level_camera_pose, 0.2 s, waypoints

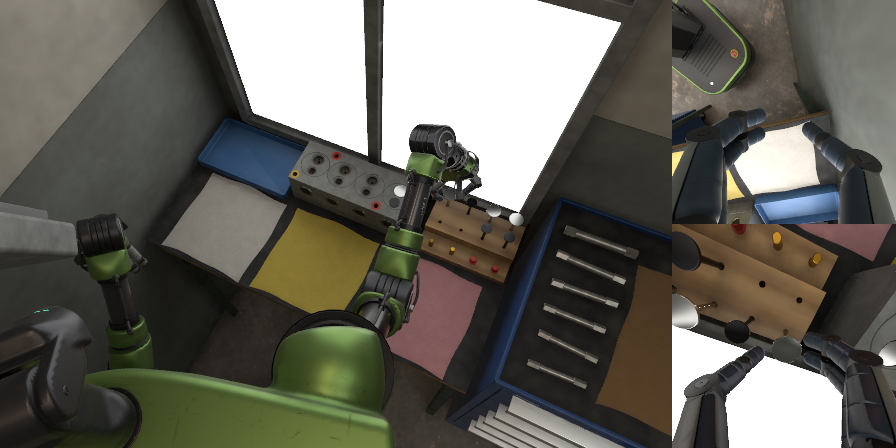R 206 1133 627, 0 100 0, -100 0 -2, 42, tips 0 -30 145, 12 29 147, -12 29 146. L -560 1084 462, 0 100 0, -69 0 72, 40, tips 0 29 146, 12 -28 147, -12 -28 147. Base. Camera 1247, -6 90 44, 100 7 0
R552783407500600500400500498042t500500500i500500500m500500500 L360771366500600500431500572040t500500500i500500500m500500500 B500500500

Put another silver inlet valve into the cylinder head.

R552783407500600500400500498033t500505500i500494500m500495500
